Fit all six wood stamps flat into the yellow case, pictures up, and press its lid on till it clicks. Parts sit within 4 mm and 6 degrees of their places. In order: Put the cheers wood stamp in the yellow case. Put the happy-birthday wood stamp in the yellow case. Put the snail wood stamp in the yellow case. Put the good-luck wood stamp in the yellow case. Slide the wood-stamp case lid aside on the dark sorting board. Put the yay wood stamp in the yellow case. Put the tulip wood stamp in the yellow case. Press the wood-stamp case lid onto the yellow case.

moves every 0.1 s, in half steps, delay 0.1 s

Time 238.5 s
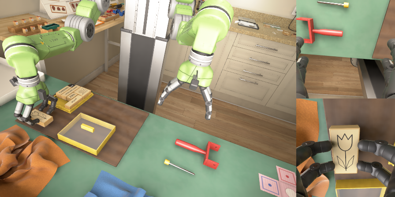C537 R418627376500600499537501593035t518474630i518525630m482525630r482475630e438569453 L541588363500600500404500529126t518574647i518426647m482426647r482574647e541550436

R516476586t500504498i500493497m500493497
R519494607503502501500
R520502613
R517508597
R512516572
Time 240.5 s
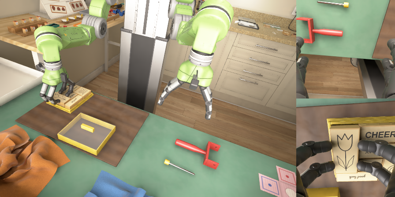C537 R424632407500600500539500592035t518474630i518525630m482525630r482475630e445575481 L541588363500600500404500529126t518574647i518426647m482426647r482574647e541550436

hold
R501498502
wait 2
Rt500502499i500496499m500496499r500504498
Rt500499500i500499500m500499500r500501500
Ri500501500m500501500r500499500
Rt500498500i500502500m500502500r500498500
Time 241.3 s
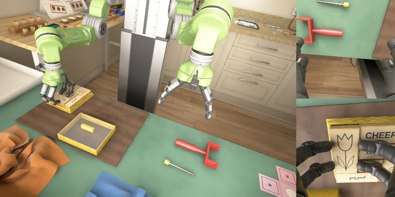C537 R424632407500600500539500592035t518474630i518525630m482525630r482475630e445575481 L541588363500600500404500529126t518574647i518426647m482426647r482574647e541550436

Rt500497500i500504500m500504500r500496500
Ri500504500
hold
hold
hold
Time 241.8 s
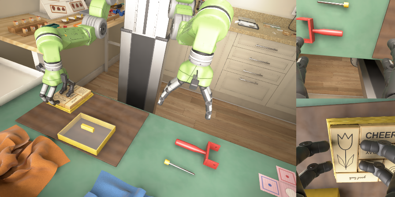C537 R424632407500600500539500592043t518470630i518529630m482529630r482471631e445575481 L541588363500600500404500529126t518574647i518426647m482426647r482574647e541550436

hold
R499492503
R499478503
R506464494t500508500i500495500m500495500r500506500
R519454484t500512500i500489500m500489500r500511500
R539458463500498500500t500502500i500498500m500498500r500502499
R561472441t500501499i500496498m500496498r500504498
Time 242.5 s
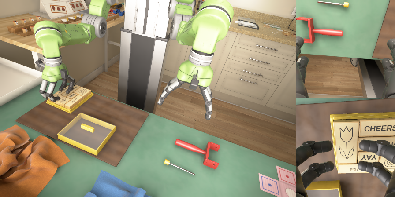C537 R426624404500600499539500592028t518479630i518523630m482523630r482477631e444573478 L541588363500600500404500529126t518574647i518426647m482426647r482574647e541550436

R575488426500496500500t500499500i500497500m500497500r500504500
R582496422i500496501r500504501
R582498422t500503501i500497501m500497501r500504501
R582498422499498498500t500504501i500497501m500497501
R582498422499496498500t500501500i500499500m500500501r500501500
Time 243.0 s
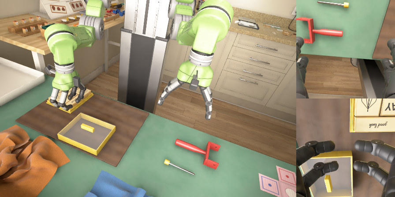C537 R446622385500600500537500593024t518479630i518519630m482519630r482481630e447571459 L541588363500600500404500529126t518574647i518426647m482426647r482574647e541550436

R582498422t500501499i500496499m500496499r500504499
R570500433497498499500t500501500i500499500m500499500r500501500
R549502453t500501500i500498499m500497499r500502499
R527502475t500504499i500495498m500495498r500504498
R509500492t500501500i500501500m500501500r500499500
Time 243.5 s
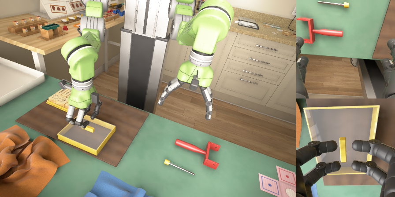C537 R463623368499600501535500594019t518482630i518517630m482516630r482484630e453566444 L541588363500600500404500529126t518574647i518426647m482426647r482574647e541550436

Ri500502501r500498501
hold
hold
R498512501t500501500i500499500m500500501
R498528501i500499500
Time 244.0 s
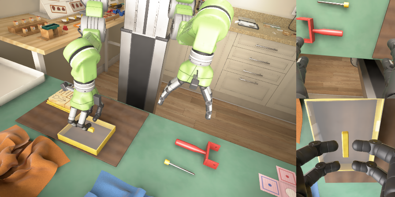C537 R464623367500600500535500594019t518483630i518517630m482517630r482483630e453566444 L541588363500600500404500529126t518574647i518426647m482426647r482574647e541550436

R499538503m500499500
R498538504
R498528504
R499518503t500502500i500498500m500497500r500502500
Rt500504500i500495500m500495500r500505500
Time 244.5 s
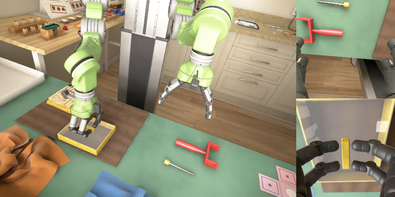C537 R464631368500600500535500594017t518484630i518516630m482517631r482483630e453568444 L541588363500600500404500529126t518574647i518426647m482426647r482574647e541550436

R499502503t500504500m500495500
Rt500504500i500495500m500495500r500505500
Rt500498500i500500501m500499500r500505500
Rt500500499i500498498m500497498r500502498
Rt500502498i500494497m500494497r500505497
Rt500505497i500492495m500491495r500508495
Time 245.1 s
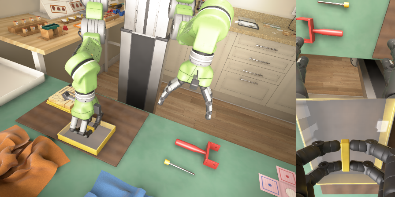C537 R464632368500600500535500594010t518486630i518512630m482512630r482488630e453569444 L541588363500600500404500529126t518574647i518426647m482426647r482574647e541550436

R498496501500498500500m500492496
R498476501
R498454504500502500500i500494497
R491444517500514500500
R481448534500530500500
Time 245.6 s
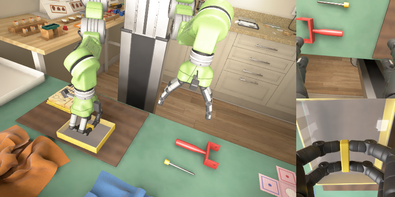C537 R463626368500600500536500593008t518487629i518511629m482511630r482488630e452568446 L541588363500600500404500529126t518574647i518426647m482426647r482574647e541550436

R460466563500558500500
R442486587502582499500
R434498601502594499500
R432500602503596501500
R433502604503596501500
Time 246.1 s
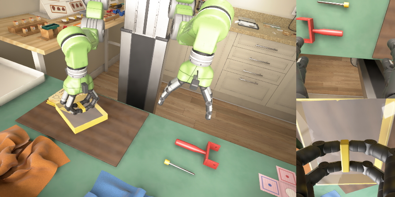C537 R451620387500600499584500555008t518487629i518511629m482511630r482488630e447574466 L541588363500600500404500529126t518574647i518426647m482426647r482574647e541550436

R433502604503596501500
R435502603503596501500
R438506599503592501500
R451514578503572501500
R468518551503548501500
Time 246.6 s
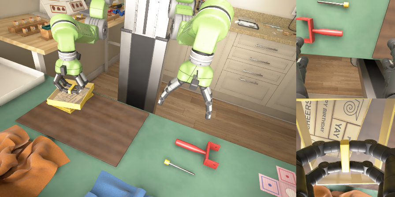C537 R435621412500600499597499476008t518487629i518511629m482511630r482488630e447578488 L541588363500600500404500529126t518574647i518426647m482426647r482574647e541550436

R485514525503524501500
hold
hold
hold
R500508504
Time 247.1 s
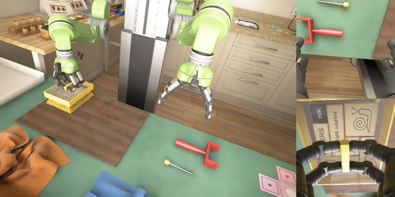C537 R432624416500600500592500461008t518487629i518511629m482511630r482488630e447579490 L541588363500600500404500529126t518574647i518426647m482426647r482574647e541550436

R499516503
R499520503
R500516500498500501500
R501512502
R499508503
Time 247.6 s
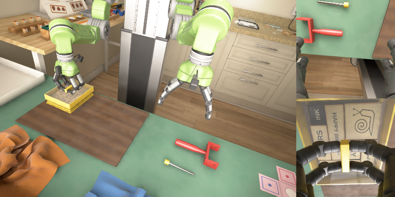C537 R432628417500600500592500461008t518487629i518511629m482511630r482488630e447580491 L541588363500600500404500529126t518574647i518426647m482426647r482574647e541550436

R499508503
R501510502
R501510502
R501512502
R499514503
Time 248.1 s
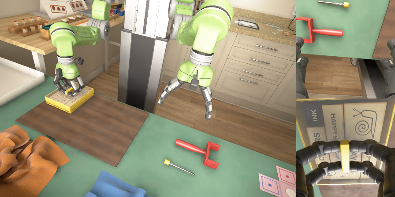C537 R432630417500600500592500461008t518487629i518511629m482511630r482488630e448581491 L541588363500600500404500529126t518574647i518426647m482426647r482574647e541550436

R501516502
R499518503
R499522503
R499522503
R499520503502500499500
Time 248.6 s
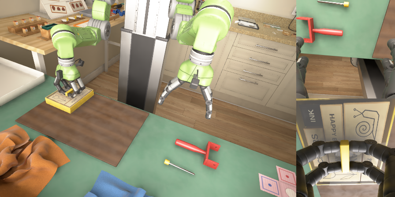C537 R432632416499600498592500461008t518487628i518511628m482511629r482488629e448581492 L542588364500600500404500529126t518574647i518426647m482426647r482574647e541550436

R499510503
R499502503
R499496503
R499490503
R499490503
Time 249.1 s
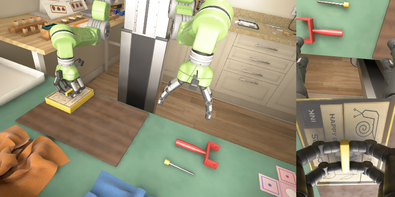C537 R432631417500600499592500461008t518487629i518511629m482511630r482488630e448581492 L541588363500600500404500529126t518574647i518426647m482426647r482574647e541550436

hold
hold
hold
Ri500493496r500507496
hold
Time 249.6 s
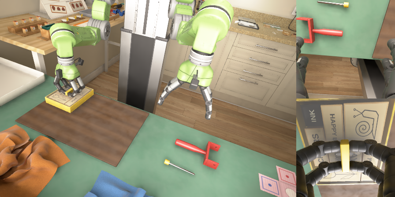C537 R432631417500600499592500461008t518487629i518511630m482511630r482488630e448581492 L541588363500600500404500529126t518574647i518426647m482426647r482574647e541550436

R501500502
R501504502t500503498i500495497m500494497r500505497
Rt500501499i500498499m500498499r500502499
Rt500499500i500501500m500501500r500499500
Rt500499500r500499500
Rt500498500i500502500m500502500r500498500
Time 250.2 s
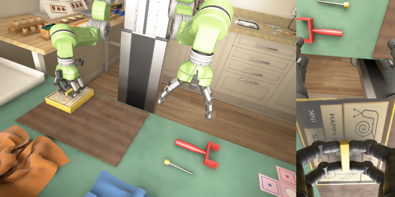C537 R432631417500600499592500461011t518486630i518512630m482513630r482486630e448581492 L541588363500600500404500529126t518574647i518426647m482426647r482574647e541550436

Rt500497500i500503500m500502500r500498500
Rt500497500i500503500m500503500r500497500
hold
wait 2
R499498503t500499500i500503500m500503500r500498500
R499486503t500493501i500509500m500509500r500492500
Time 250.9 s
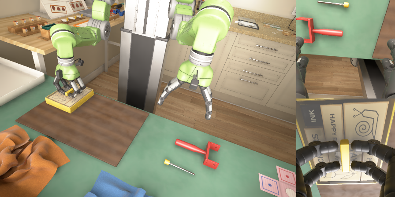C537 R432631417500600499592500461017t518483630i518516630m482516630r482483630e448581492 L541588363500600500404500529126t518574647i518426647m482426647r482574647e541550436

R500470500t500487500i500514500m500514500r500487500
R500444500t500488501i500512500m500512500r500488500
R501424502
R501406502
R501400502
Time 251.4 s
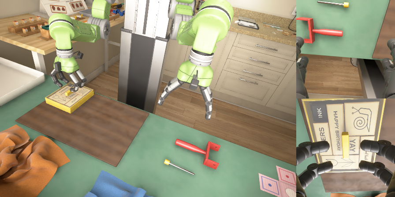C537 R432618417500600499592500461045t518469631i518530630m482530630r482470630e447576489 L541588363500600500404500529126t518574647i518426647m482426647r482574647e541550436

R501406502i500501501
R501424502
R501456502
R499484503
R499498503
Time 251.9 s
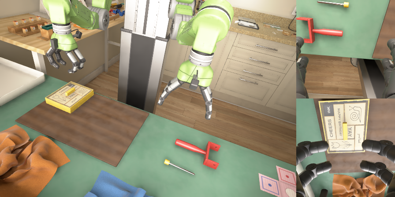C537 R432600417500600499592500461046t518469631i518531631m482531630r482469630e447566487 L541588363500600500404500529126t518574647i518426647m482426647r482574647e541550436

hold
hold
hold
hold
hold
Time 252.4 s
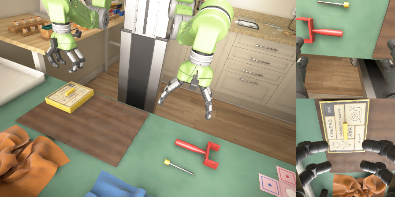C537 R432600417500600499592500461046t518469631i518531631m482531630r482469630e447566487 L541588363500600500404500529126t518574647i518426647m482426647r482574647e541550436

hold
hold
hold
hold
hold
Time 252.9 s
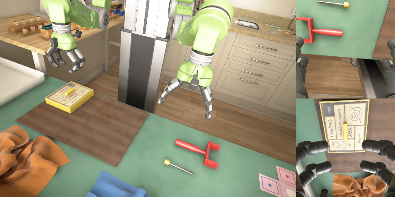C537 R432600417500600499592500461046t518469631i518531631m482531630r482469630e447566487 L541588363500600500404500529126t518574647i518426647m482426647r482574647e541550436

done
